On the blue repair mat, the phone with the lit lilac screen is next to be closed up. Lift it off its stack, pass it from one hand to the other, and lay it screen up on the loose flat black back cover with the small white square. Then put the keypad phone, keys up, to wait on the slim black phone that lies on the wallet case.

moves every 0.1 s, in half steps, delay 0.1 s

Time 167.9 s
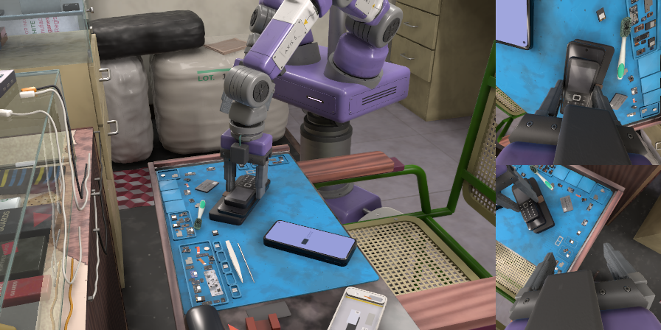C527 R494620548471587460419500559093e532512615 L497641492495600502407495538064e544540535

hold
hold
hold
L500474500
L500444500
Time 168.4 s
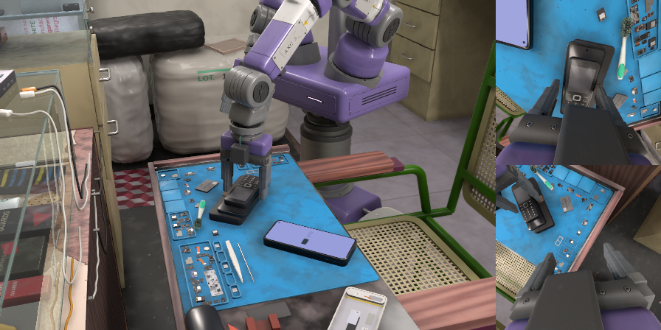C527 R494620548471587460419500559093e532512615 L497640492495600502407495538070e544540534

L500418500e522460511
L502412499
L502424499
L500446500
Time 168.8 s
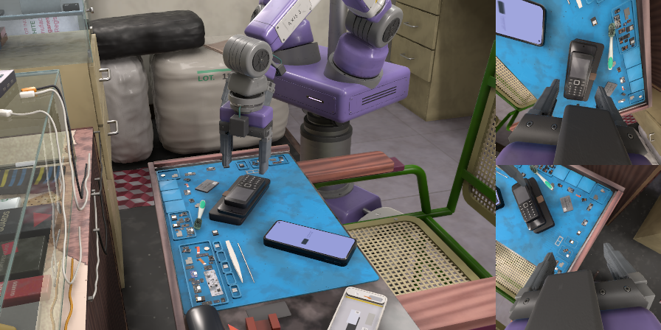C527 R494620548471587460419500559093e532511615 L497624492495600502407495538070e548533537

L500472500
hold
L500500500
hold
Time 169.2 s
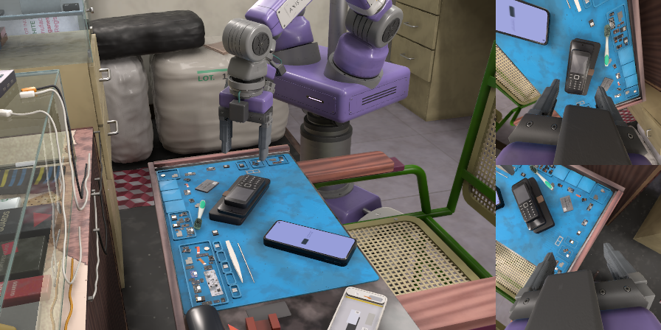C527 R494620548471587460419500559093e532512615 L497618492495600502407495538070e549530538

hold
hold
hold
hold
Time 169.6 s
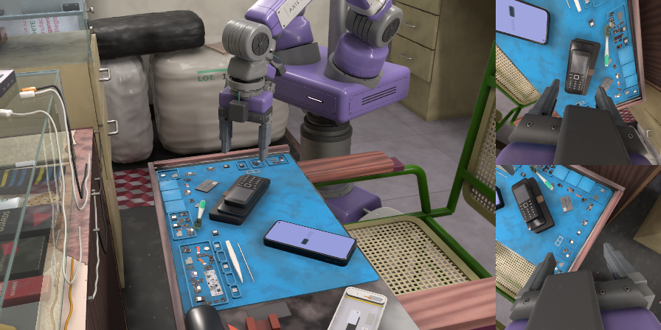C527 R494620548471587460419500559093e532512615 L497618492495600502407495538070e549530538

hold
hold
hold
hold
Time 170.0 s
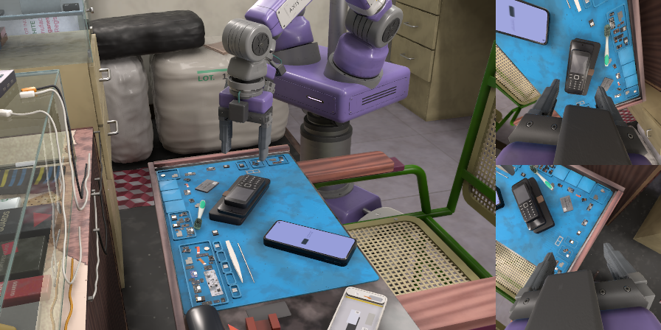C527 R494620548471587460419500559093e532511615 L497618492495600502407495538070e549530538

hold
hold
hold
hold
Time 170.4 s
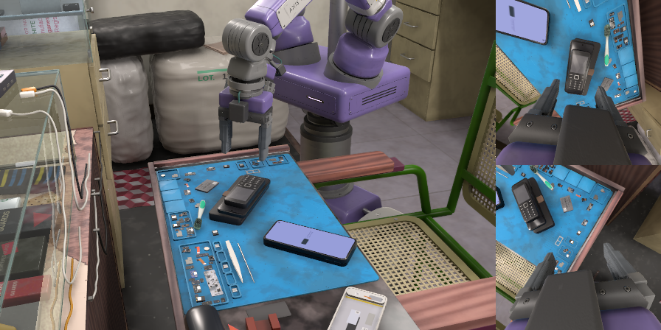C527 R494620548471587460419500559093e532511615 L497618492495600502407495538070e549530538

hold
hold
hold
hold
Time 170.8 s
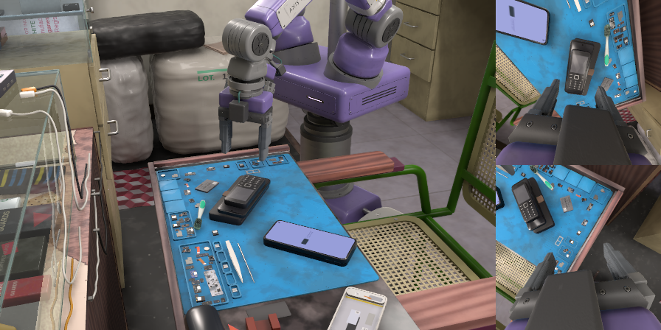C527 R494620548471587460419500559093e532511615 L497618492495600502407495538070e549530538

done
